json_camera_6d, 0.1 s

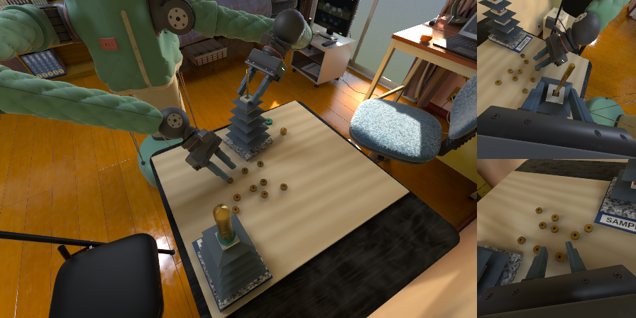R -30 36 641, 70 64 30, -41 71 -57, 35. L 28 -189 632, -53 82 21, -67 -56 49, 49. Camera 1319, -4 -64 -77
{"right": {"position": [-0.030, 0.036, 0.641], "rotation": [0.582, -0.279, -0.763, -0.407, 0.713, -0.571], "gripper": 0.035}, "left": {"position": [0.028, -0.189, 0.632], "rotation": [-0.521, -0.115, -0.846, -0.671, -0.557, 0.490], "gripper": 0.049}}

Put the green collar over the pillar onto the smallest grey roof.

{"right": {"position": [-0.031, 0.036, 0.641], "rotation": [0.582, -0.279, -0.763, -0.407, 0.713, -0.571], "gripper": 0.035}, "left": {"position": [0.030, -0.191, 0.634], "rotation": [-0.523, -0.115, -0.845, -0.671, -0.556, 0.491], "gripper": 0.049}}
